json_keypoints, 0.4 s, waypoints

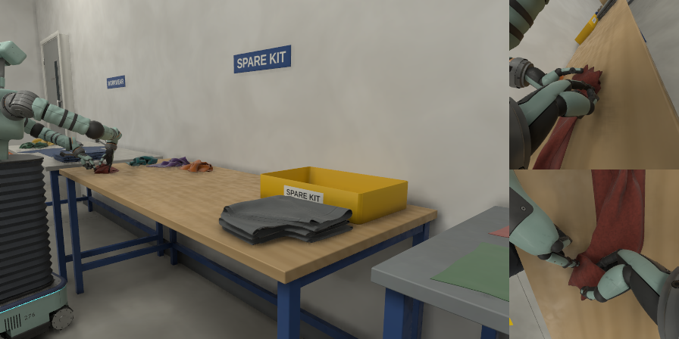R 437 -190 37, -81 -31 -50, 47 17 -87, 22, tips 13 23 104, 18 56 105, 4 58 105. L 414 -103 4, 6 -18 -98, -35 92 -19, 0, tips 28 -65 79, 25 -93 102, 5 -33 53. Base. Camera -671 -2087 349, 79 59 -16, 60 -80 0
{"right": {"points": [533.9, -152.8, 96.9, 426.7, -193.3, 55.5, 446.4, -186.1, 18.9], "thumb": [13.0, 22.6, 104.4], "index": [17.5, 56.2, 105.4], "middle": [3.6, 58.4, 105.1]}, "left": {"points": [406.1, -81.9, 122.2, 410.3, -94.0, 2.5, 417.2, -112.4, 6.3], "thumb": [27.9, -65.1, 79.0], "index": [24.9, -93.0, 101.8], "middle": [4.8, -33.3, 53.5]}, "base": [0.0, 0.0, 0.000]}

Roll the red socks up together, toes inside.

{"right": {"points": [536.4, -152.4, 99.7, 429.3, -192.9, 57.3, 450.7, -184.8, 19.0], "thumb": [13.0, 19.1, 104.4], "index": [17.5, 59.6, 105.4], "middle": [3.5, 59.5, 105.4]}, "left": {"points": [406.0, -82.6, 122.0, 410.1, -94.4, 2.2, 417.0, -112.8, 6.0], "thumb": [27.9, -65.0, 79.0], "index": [23.9, -90.9, 102.9], "middle": [4.9, -33.3, 53.4]}, "base": [0.0, 0.1, 0.000]}
